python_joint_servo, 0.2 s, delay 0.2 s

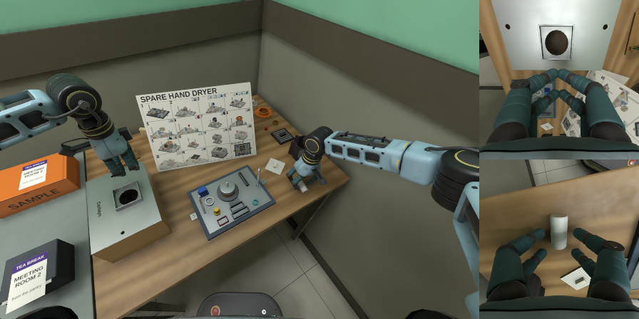R joints 79 38 -108 75 87 -64 -71, 528 -231 844, 0 0 -100, -35 94 0, 40, tips 19 -28 131, 19 28 131, -19 28 131, -19 -28 131. L joints 98 70 -98 110 -87 89 70, 442 311 1041, -1 0 -100, 87 50 0, 0, tips 19 5 130, 19 -8 131, -19 -7 130, -19 7 130. Torso joints 767. Base. Camera 131 1 1462, 63 0 -78, 1 -100 0
right.servo_j([1.371, 0.658, -1.878, 1.311, 1.514, -1.116, -1.235])
right.gripper.move(0.040)
right.move_thumb(0.019, -0.028, 0.131)
right.move_index(0.019, 0.028, 0.131)
right.move_middle(-0.019, 0.028, 0.131)
right.move_ring(-0.019, -0.028, 0.131)
left.servo_j([1.712, 1.225, -1.708, 1.928, -1.526, 1.553, 1.224])
left.gripper.move(0.000)
left.move_thumb(0.019, 0.005, 0.130)
left.move_index(0.019, -0.008, 0.131)
left.move_middle(-0.019, -0.007, 0.130)
left.move_ring(-0.019, 0.007, 0.130)
torso.move(0.767)
base.move(0.000, 0.000, 0.000)

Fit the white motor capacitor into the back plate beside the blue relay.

right.servo_j([1.362, 0.654, -1.879, 1.303, 1.510, -1.105, -1.237])
left.move_thumb(0.019, 0.003, 0.129)
left.move_index(0.019, -0.005, 0.129)
left.move_middle(-0.019, -0.003, 0.129)
left.move_ring(-0.019, 0.003, 0.129)
